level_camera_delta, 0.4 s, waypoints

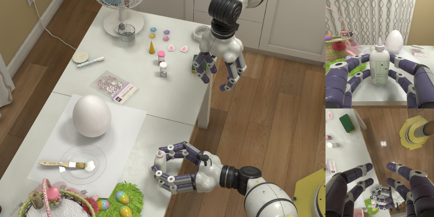R 176 1381 1204, 0 100 0, 84 0 -54, 46, tips 29 -36 234, 29 36 235, -29 35 235, -29 -35 234. L -44 1586 949, -94 13 31, 31 0 95, 56, tips 30 40 234, 29 -42 234, -29 -42 234, -29 41 234. Camera 1670, -2 79 61, 100 3 0

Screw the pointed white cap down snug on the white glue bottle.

R500500500500500500501i500500500m500500499r500500500 L500501500500500500487t499500500i500501500m500501500r500499500
